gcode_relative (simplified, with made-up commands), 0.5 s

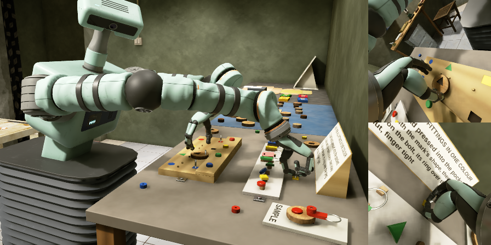R 773 -61 805, 0 0 -100, 100 -2 0, 0, tips 15 31 90, 16 44 92, 5 37 58. L 507 -37 858, 0 1 -100, 42 91 0, 61, tips 13 -3 104, 20 -77 106, 5 -76 105. Base. Camera 776 -846 1118, -35 91 -23, 93 37 1

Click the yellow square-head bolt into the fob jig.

T1 G91 G1 X-0.3 Y-0.2 Z6.0 A0.0 B0.0 C0.5 S0.2
T2 G91 G1 X8.1 Y17.3 Z18.0 A0.0 B0.1 C6.0 S61.6
